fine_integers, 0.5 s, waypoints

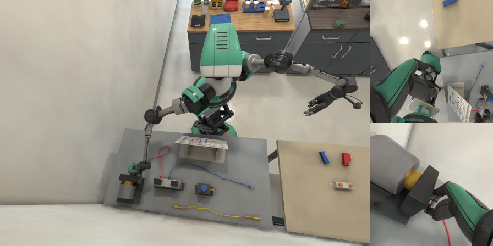R 10 -809 56, -2 -14 -99, -70 -71 11, 7, tips 18 33 125, 25 57 126, 7 54 125, -10 43 56, -22 42 51. L 507 230 408, -30 -82 -49, -8 -49 87, 29, tips 15 -25 125, 24 -69 126, 7 -69 126, -10 -40 66, -21 -39 59. Base. Camera 500 -535 1355, -39 19 -90, 62 77 -11
1011,-80857,5605,27841,-11354,437,747,1782,3346,12472,2481,5738,12646,721,5448,12545,-1012,4332,5635,-2206,4154,5094,50721,22980,40787,20738,-2708,-2675,2917,1497,-2489,12463,2422,-6890,12556,677,-6923,12571,-976,-4009,6566,-2147,-3869,5942,0,0,0

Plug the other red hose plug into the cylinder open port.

699,-80700,5559,27841,-11441,298,3326,1430,2206,12428,2367,7033,12585,655,6968,12583,-1000,3928,6469,-2135,3963,5842,50646,23036,40804,20734,-2712,-2668,2905,1505,-2456,12472,2419,-6880,12555,674,-6926,12568,-980,-4002,6531,-2126,-3866,5939,-23,26,-12
